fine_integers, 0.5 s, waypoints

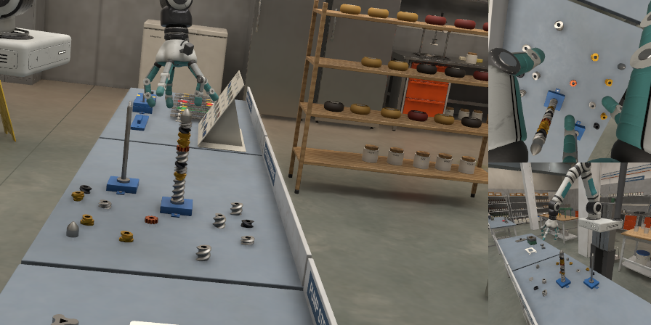R 515 -10 354, 15 -21 -97, -88 42 -23, 106, tips 0 -63 147, 113 -37 129, 35 48 147, -35 48 147, -113 -37 129. Base. Camera 823 -1738 677, -7 97 -25, 99 10 13
51499,-972,35394,-16281,26378,-4053,10559,0,-6279,14700,11281,-3678,12915,3524,4831,14697,-3528,4829,14697,-11281,-3677,12914,0,0,0

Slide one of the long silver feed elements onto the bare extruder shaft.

53847,2464,30368,-9140,27892,1957,10096,0,-5875,14692,11260,-3668,12835,3464,4773,14679,-3469,4772,14679,-11261,-3668,12835,-15,-26,-1
